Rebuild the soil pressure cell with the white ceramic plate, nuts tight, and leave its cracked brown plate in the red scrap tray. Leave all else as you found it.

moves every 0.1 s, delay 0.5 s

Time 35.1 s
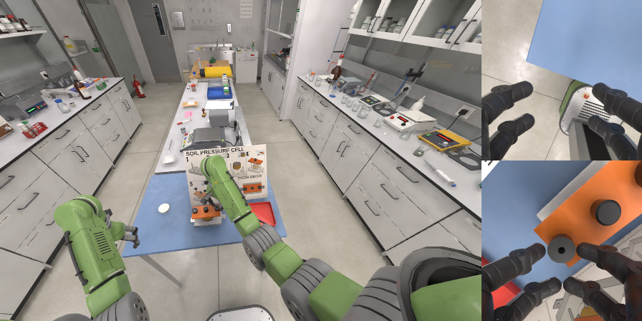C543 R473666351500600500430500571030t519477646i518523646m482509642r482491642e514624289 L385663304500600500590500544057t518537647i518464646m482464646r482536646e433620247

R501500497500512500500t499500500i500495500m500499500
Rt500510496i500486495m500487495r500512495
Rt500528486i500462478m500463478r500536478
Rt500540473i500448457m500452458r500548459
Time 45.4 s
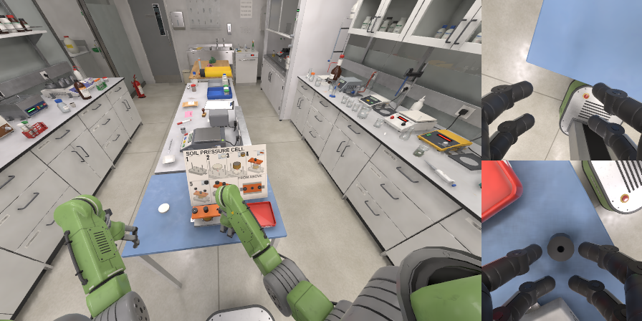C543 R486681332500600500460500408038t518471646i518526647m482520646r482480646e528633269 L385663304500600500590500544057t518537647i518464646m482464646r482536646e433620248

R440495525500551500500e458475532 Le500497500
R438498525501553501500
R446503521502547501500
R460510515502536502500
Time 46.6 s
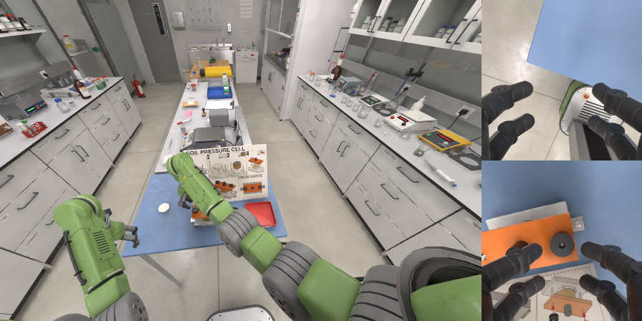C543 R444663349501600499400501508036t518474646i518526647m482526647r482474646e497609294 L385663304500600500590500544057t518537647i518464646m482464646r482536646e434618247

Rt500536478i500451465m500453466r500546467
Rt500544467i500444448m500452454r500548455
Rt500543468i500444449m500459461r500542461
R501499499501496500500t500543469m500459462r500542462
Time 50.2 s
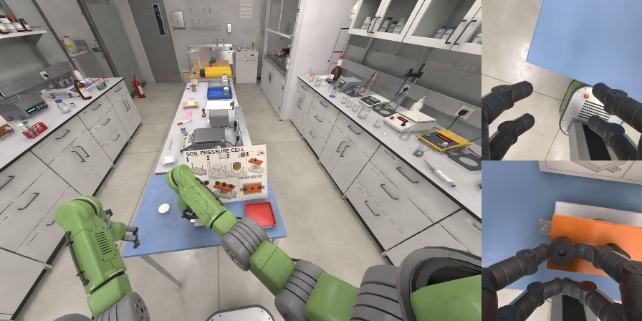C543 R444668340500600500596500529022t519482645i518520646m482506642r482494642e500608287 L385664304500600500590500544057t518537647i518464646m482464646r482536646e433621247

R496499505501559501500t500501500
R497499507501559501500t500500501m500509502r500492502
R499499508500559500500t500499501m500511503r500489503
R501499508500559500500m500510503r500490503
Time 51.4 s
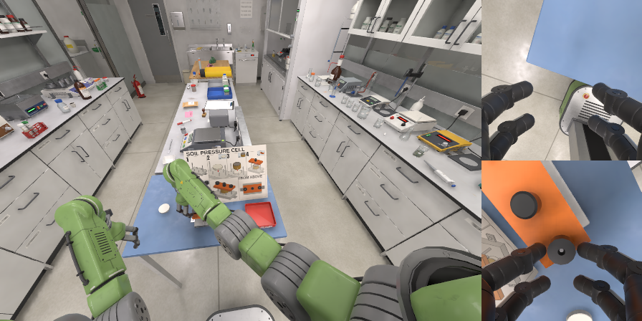C543 R440667348500600499429500430030t519477647i518523647m482521646r482479646e495608293 L385664304500600500590500544057t518537647i518464646m482464646r482536646e434621247

Rt500519491i500473487m500475488r500526487
Rt500535479i500453468m500455469r500545468
R501499499t500542472i500446456m500453460r500547459
R499498499500487501500t501539475i500449461m500463470r500537470
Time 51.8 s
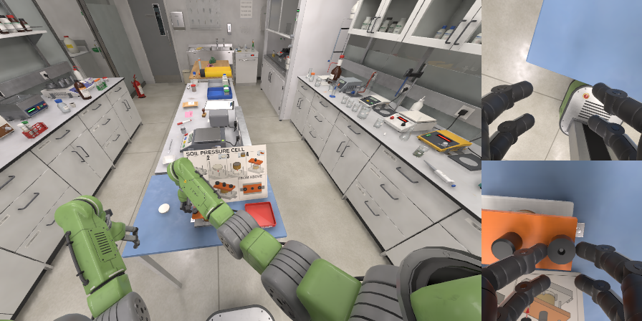C543 R444668349500600500400500503024t518480647i518520647m482518647r482482647e497611293 L385664304500600500590500544057t518537647i518464646m482464646r482536646e433621247

R496498498500464501500
R493498497500448500500t500538476i500449462m500464471r500536471
R493498495500442500500t499537477m500464472r500536472
R494498493500441500500i500449463
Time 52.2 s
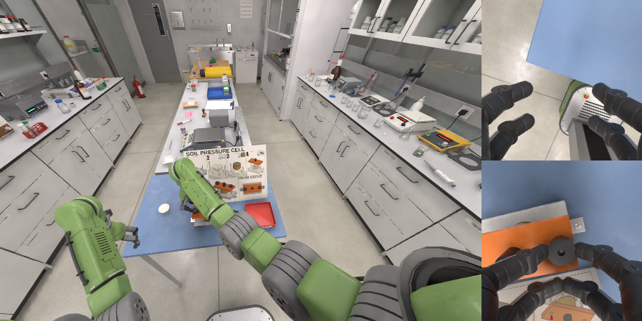C543 R444668349500600500400500508019t518483646i518518646m482505641r482496641e497611293 L385664304500600500590500544057t518537647i518464646m482464646r482536646e433621247

R495498492500441500500
R497498491500442500500
R499498490500442500500
R501498490500442500500t500536478i500450464m500465473r500535473
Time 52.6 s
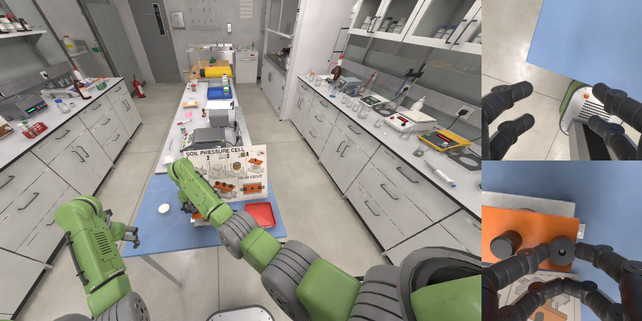C543 R441668348500600500417500444019t519483645i518518646m482505641r482496641e496609293 L385664304500600500590500544057t518537647i518464646m482464646r482536646e434621247

R503498490500442500500
R505498491500442500500
R507498492500441500500
R508498493500441500500
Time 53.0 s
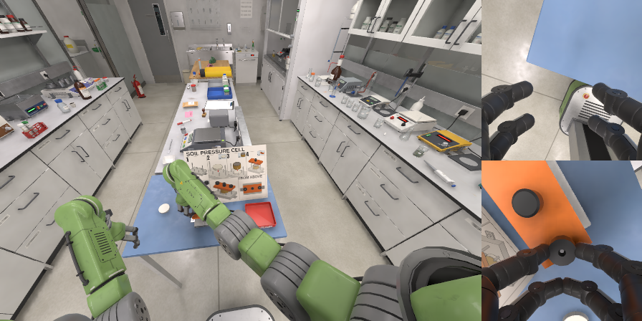C543 R439668345500600500491500400019t518483646i518518646m482505641r482496641e495609291 L385664304500600500590500544057t518537647i518464646m482464646r482536646e434621247

R509498495500442499500
R510498497500442499500
R510498499500441500500
R509498500500453500500t500520491i500471486m500480489r500520488
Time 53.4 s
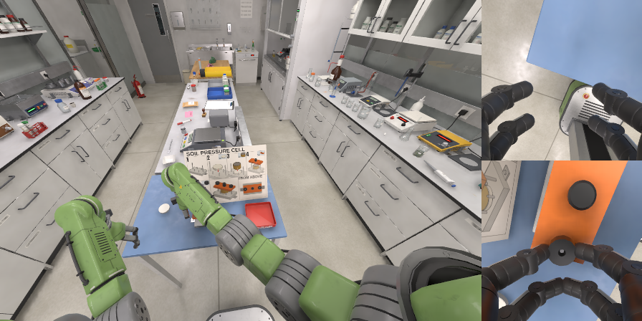C543 R440668341500600500571500429019t518483646i518518646m482505641r482496641e497610288 L385664304501600500590500544057t518537647i518464646m482464646r482536646e434620247

R505497500500475500500t500499500i500499500m500499500r500501500
R501497500500505500500i500501500m500501500r500499500
R496497499500535500500t500499500i500501500e496496502
R493498499501553500500t500500499i500501499m500501499r500499499e493496503
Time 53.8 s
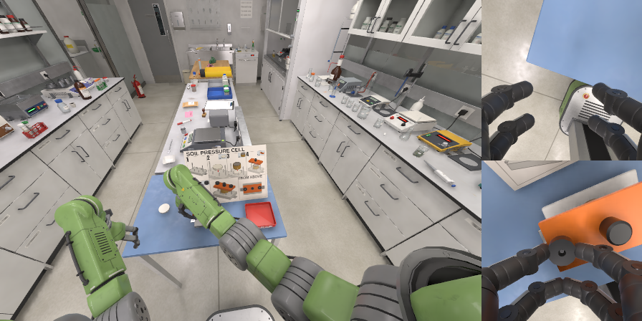C543 R443668340500600500600500498019t518483646i518518646m482505641r482496641e500609287 L385664304500600500590500544057t518537647i518464646m482464646r482536646e434621248

R493499500500558500500t500499500i500502500m500501500r500498500
R493499502500559500500t500497500i500503500m500502500r500498500
R494499504500559500500
R496500505501559500500t500499500i500501500m500507502r500493502
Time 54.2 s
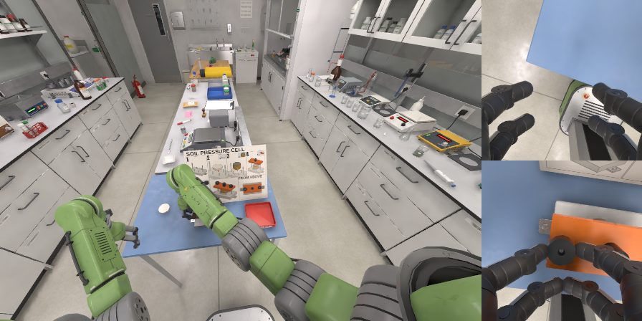C543 R444667340500600500599500517024t518480646i518520646m482508642r482494642e500608287 L385664304500600500590500544057t518537647i518464646m482464646r482536646e433621248

R497499507501559500500m500510503r500489503
R499499508500559501500m500510503r500488503
R501499508500559501500m500508502r500491502
R503499507500559500500t500499501m500505502r500495502
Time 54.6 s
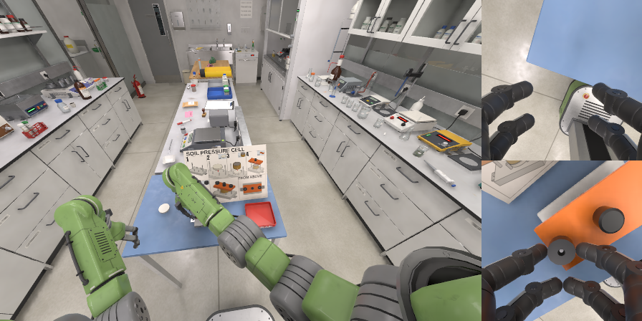C543 R440667341501600499569499428029t518478646i518523646m482509642r482492642e497608289 L385664304500600500590500544057t518537647i518464646m482464646r482536646e434620248

R504498507501559500500r500497501
R506499506501559500500r500498501
R508499505500559501500
R510500503500559501500t501506499i500496500m500495500r500504500
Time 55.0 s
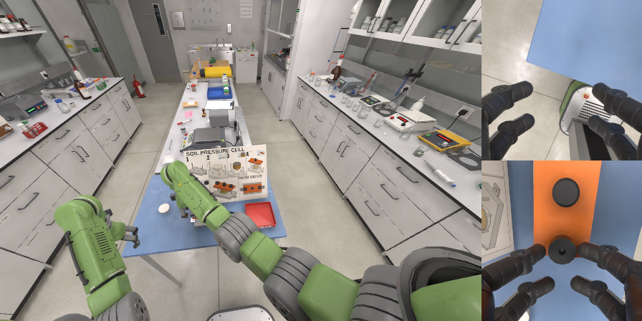C543 R439667345500600499498499400030t518478646i518523646m482519645r482481645e495608292 L385664304500600500590500544057t518537647i518464646m482464646r482536646e434620247

R511501501500559500500
R508500500500545500500t500506500i500496500m500495500r500505500
R504500500500522500500t500499500i500501500m500495500r500504500
Rt500499500i500501500r500504500
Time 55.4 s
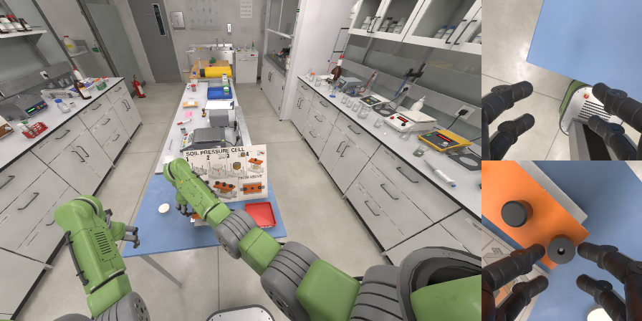C543 R441667348500600500421500438031t518477647i518523646m482523647r482477646e496609293 L385664304500600500590500544057t518537647i518464646m482464646r482536646e434620247

Rt500519492i500474489m500476488r500524489
Rt500536479i500452469m500456468r500544469
R501498498500497500500t500545466i500444449m500451451r500549452
R498498498500478500500t500542470i500447455m500460463r500541463
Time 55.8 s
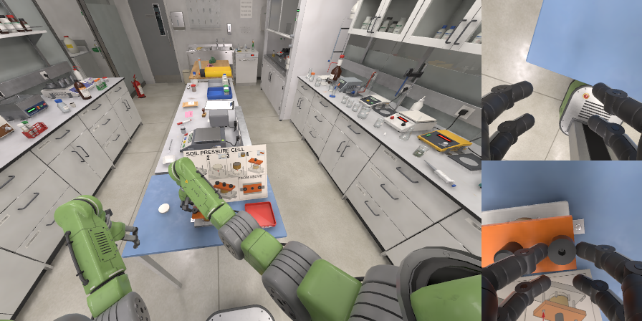C543 R444667349500600500400500506024t518481647i518521647m482518647r482482646e497611293 L385663304500600500590500544057t518537647i518464646m482464646r482536646e433620247

R494498498500455500500t500541472i500447457m500461466r500540466
R492497496500444500500t500540473m500461467
R493497494500442500500
R494498493500441500500r500539467
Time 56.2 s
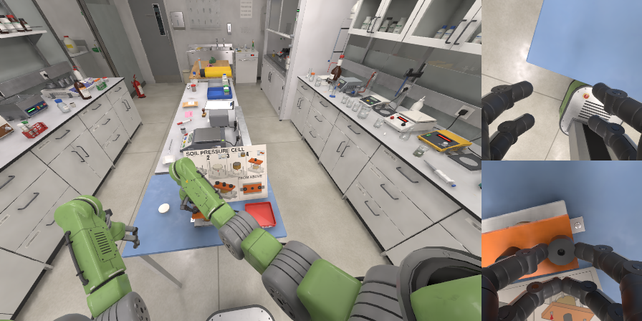C543 R444667349500600500400500508019t519483646i518518645m482504641r482495641e497611293 L385664304500600500590500544057t518537647i518464646m482464646r482536646e434620247

R496498491500441500500
R498497490500442500500
R499498490500442500500t500539474i500447458m500462467
R502498490500442500500
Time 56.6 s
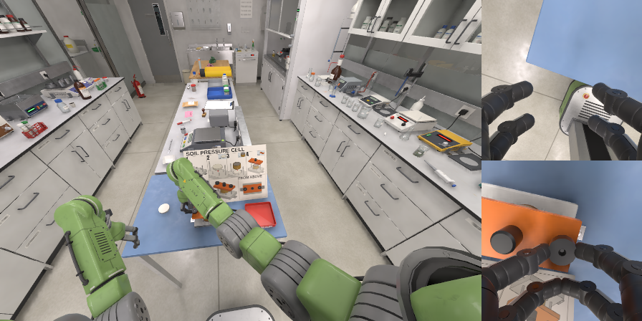C543 R441667348500600500416500445019t519484645i518518645m482504640r482495641e495608293 L385664304500600500590500544057t518537647i518464646m482464646r482536646e434620247

R504498490500442500500i500448459m500462468r500538468
R505498491500442500500
R507498492500441500500
R509498494500441500500
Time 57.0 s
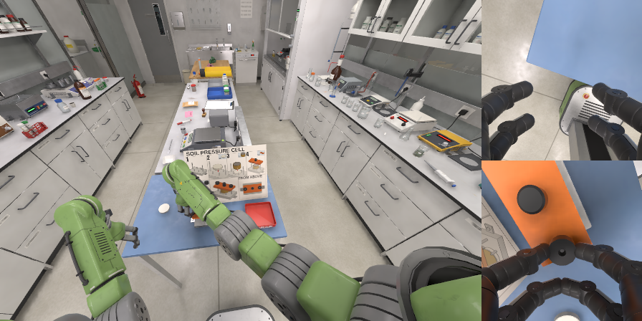C543 R439667345500600500489500401019t519484645i518518645m482504641r482495641e495608291 L385664304500600500590500544057t518537647i518464646m482464646r482536646e434620247

R510498495500442499500
R510498497501442499500
R510498499500444500500t499533481i500455470m500468476r500533476
R507497500500462500500t500513495i500480492m500486493r500514493e504492500 Le499501501
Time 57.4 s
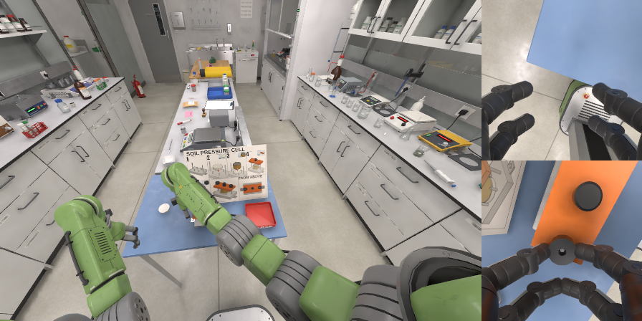C543 R440667341500600500577500436019t519484645i518518645m482504641r482495641e497609288 L385664304500600500590500544057t518537647i518464646m482464646r482536646e434620247

Rt500499500i500500501m500499500r500501500
R498497500500517500500i500501500m500501500r500499500
R495497499500544500500t500499499i500501499m500501499r500499499
R493498500500556500500t500499499i500501499m500501499r500499499
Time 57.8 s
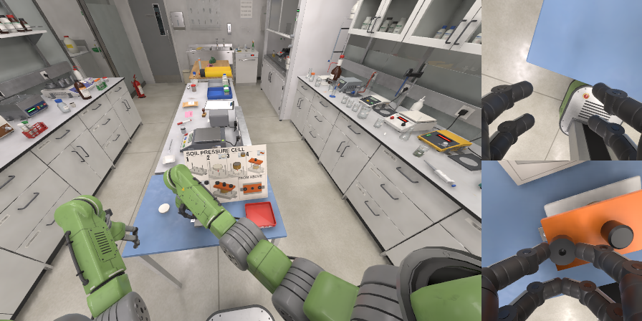C543 R444667340501600500600499507019t519484645i518518645m482504641r482495641e500609287 L385664304501600500590500544057t518537647i518464646m482464646r482536646e434620248

R493499501501559500500t500498500i500502500m500502500r500498500
R494499503501559500500t500498500i500502500r500499500
R495500504500559501500t500499500m500501500
R496499506500559501500m500508502r500493502
